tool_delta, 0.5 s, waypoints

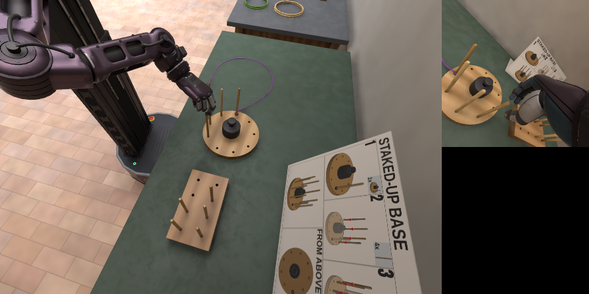R -47 463 409, 5 99 -16, 90 -11 -43, 20, tips 13 23 105, 20 56 106, 5 55 106, -8 34 55, -18 34 49. Base. Camera 628, 1 86 52, 100 -1 0

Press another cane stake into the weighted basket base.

R432541471493501514500i500500500m500501500r500500500l501499501 B500500500
